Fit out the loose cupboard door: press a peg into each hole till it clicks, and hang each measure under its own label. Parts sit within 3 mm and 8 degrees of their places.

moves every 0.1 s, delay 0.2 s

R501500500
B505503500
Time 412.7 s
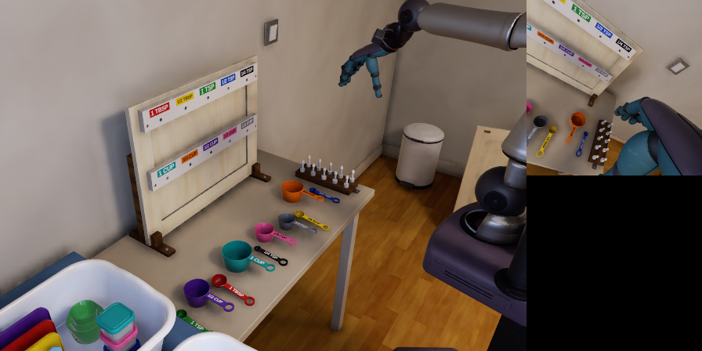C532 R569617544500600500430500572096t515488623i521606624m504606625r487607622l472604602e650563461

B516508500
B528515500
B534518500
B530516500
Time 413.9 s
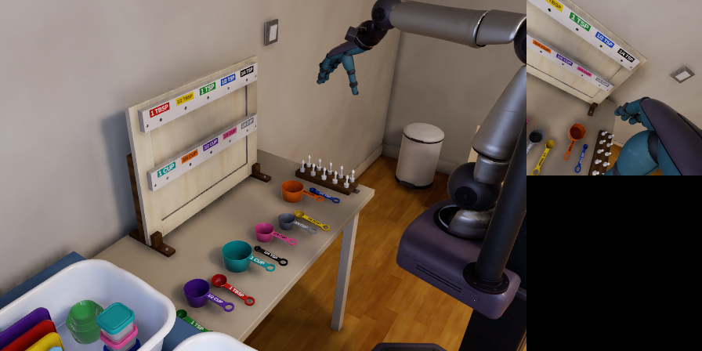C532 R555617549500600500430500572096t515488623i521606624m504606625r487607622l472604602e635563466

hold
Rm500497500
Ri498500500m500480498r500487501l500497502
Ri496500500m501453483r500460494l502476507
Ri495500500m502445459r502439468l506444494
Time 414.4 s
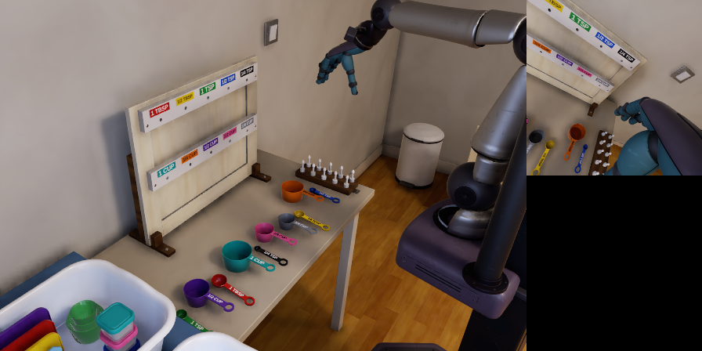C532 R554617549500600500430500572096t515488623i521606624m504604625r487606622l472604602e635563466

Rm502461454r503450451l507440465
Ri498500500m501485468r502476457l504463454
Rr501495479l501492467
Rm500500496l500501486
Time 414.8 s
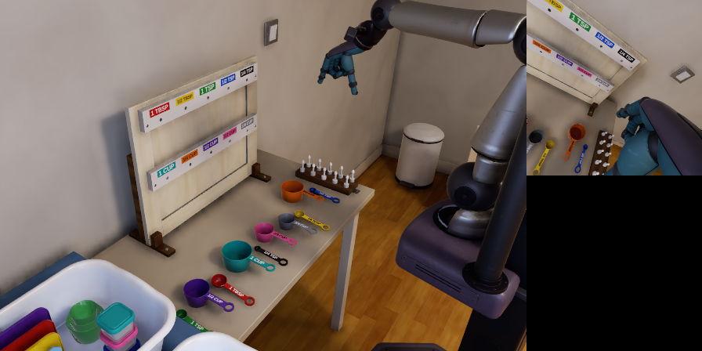C532 R554617549500600500430500572071t515488623i516604624m506545582r490541583l478540584e635563466

Rt500502501i500498501r500501494l501501494
R502496503499504500500t500512501i500489501r500501495
R503490507498509499500
R506494514497515498500t500513501i500487501
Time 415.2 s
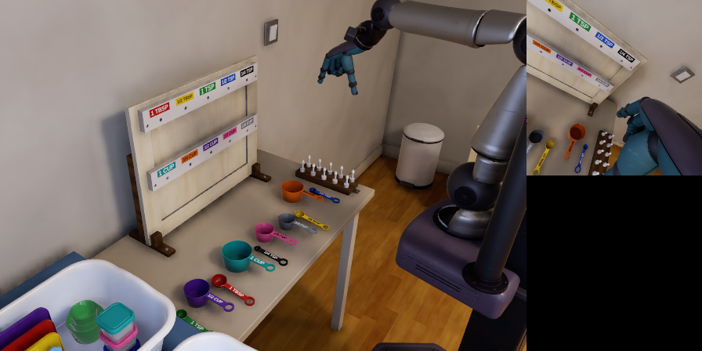C532 R554617549500600500430500572070t515489623i516604624m506544574r490540568l479539560e635563466

R508505521497519497500i500487500
R512521529497523497500t500506499i500487500
R515534535498524497500t500509500i500489500
R518545539498524497500t500510500i500488500
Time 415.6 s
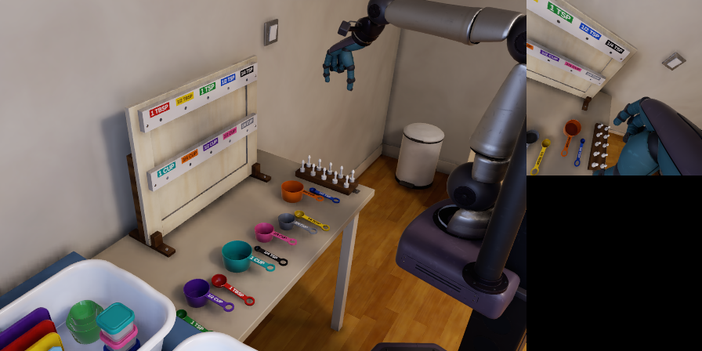C532 R556616554502600497442504582046t515503625i516585626m506544574r490540566l479539559e633563468

R520552540499524497500t500509500i500488500
R522556540500523498500t500508500i500488500
R522558538500522498500t500509500i500495500
R523560536501521498500t500510500i500495500
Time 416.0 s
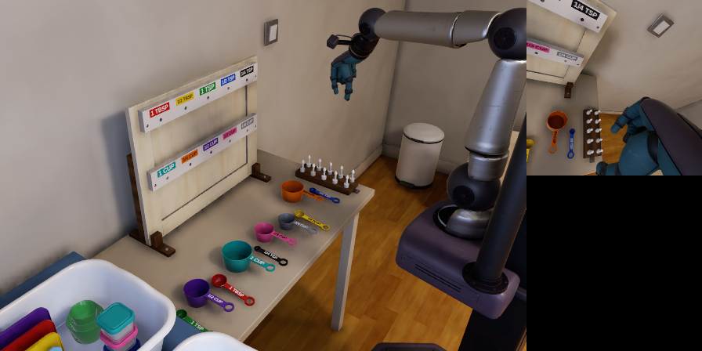C532 R561630566504600494466507594028t515514625i516571626m506544574r490540566l479539559e626563474

R523560535501521499500t500511500i499497500
R524561534502521499500t501510498i501487497m500500499r500500499
R524561533502521499500t500501500i500499500m500499500
R524562531502521499500t500502500m500500501
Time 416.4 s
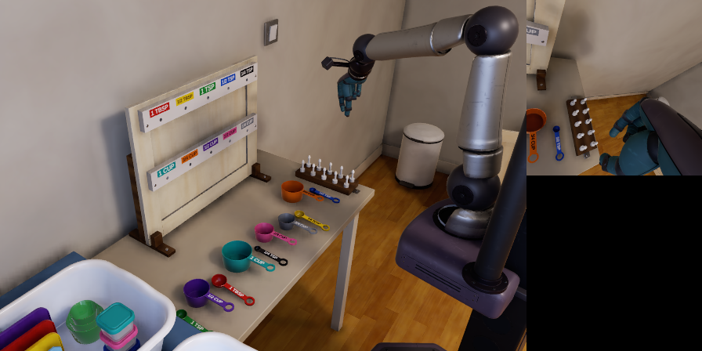C532 R568649577504600493489508599013t515526625i515565626m506544574r490540566l479539559e618563483

R524562530502521499500m500500501
R524563528503522500500i499502500
R524563526503523500500
R523562523504524500500
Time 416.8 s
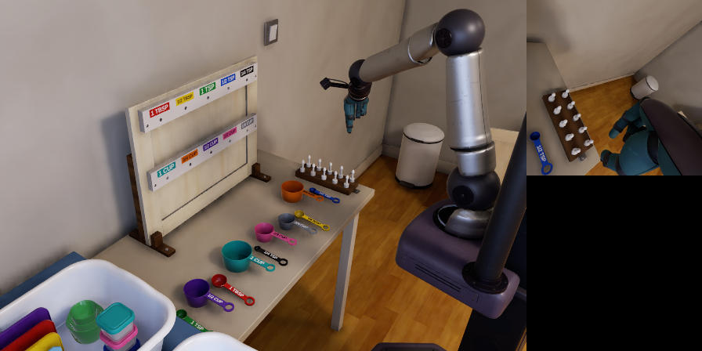C532 R575668587504600493512506599009t516529625i516564626m506544575r490540566l479539559e607567493

R521560520504525500500
R519558517504525501500
R516556514504525501500
R513551509504521502500
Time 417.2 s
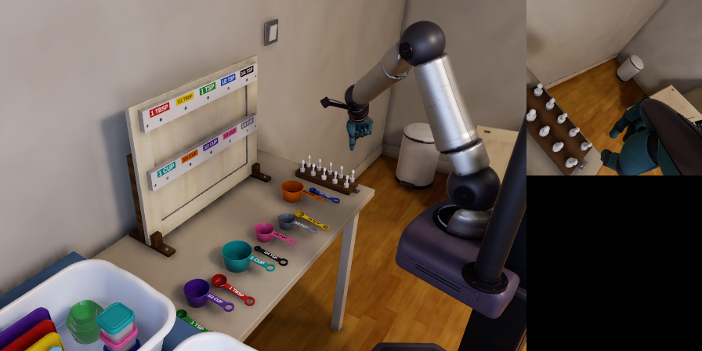C532 R582688595502600496537503593009t516530625i515564625m506544575r490540566l479539559e592576504

R508544505503515501500
R505531502502509501500
hold
R502508500
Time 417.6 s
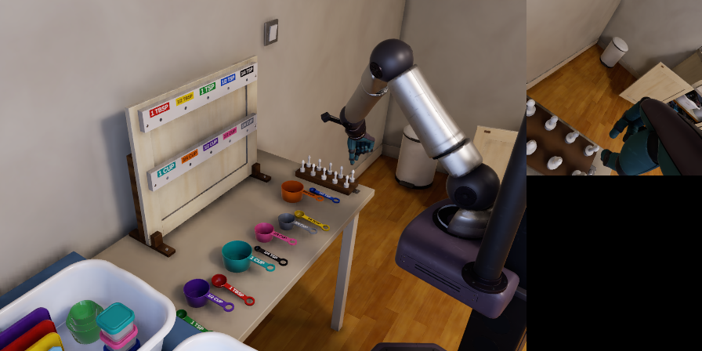C532 R585704598500600499556501583009t516530625i515564625m506544575r490540566l479539559e579588512

hold
hold
hold
hold
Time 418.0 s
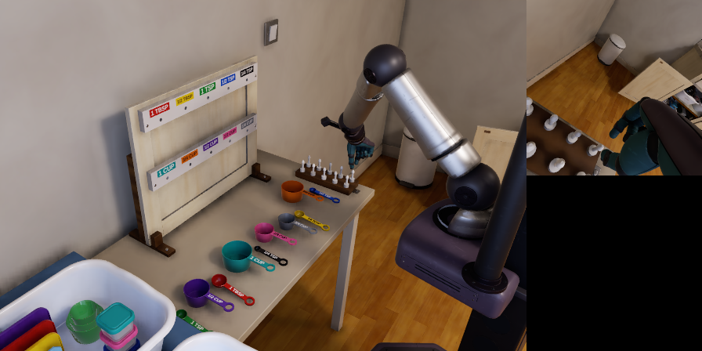C532 R586707598500600500558500581009t516530625i515564625m506544575r490540566l479539559e575591513

hold
R501499499
R502499499
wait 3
R501507499
R501515499
R501524499
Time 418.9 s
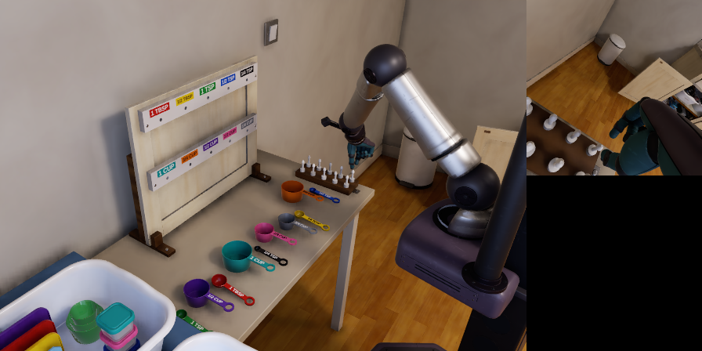C532 R586707598500600500558500581009t516530625i515564625m506544575r490540566l479539559e575591513

R501527500
R501527500
R501524500
R501516500
